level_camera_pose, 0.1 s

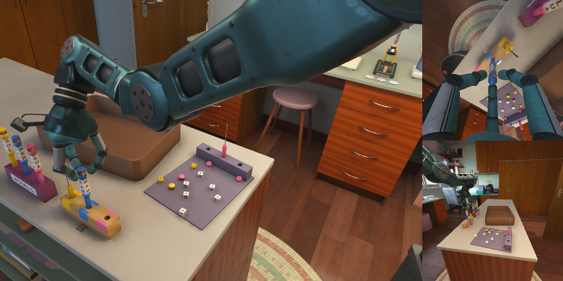R -259 446 522, 0 100 0, 30 0 95, 24, tips 0 -21 152, 18 10 152, -17 10 152. Base. Camera 614, 3 56 83, 100 -6 0
R435612380500600500530500595024t500500500i500500500m500500500 B500500500

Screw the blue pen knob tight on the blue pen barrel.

R435611380500600500531500595024i499500500
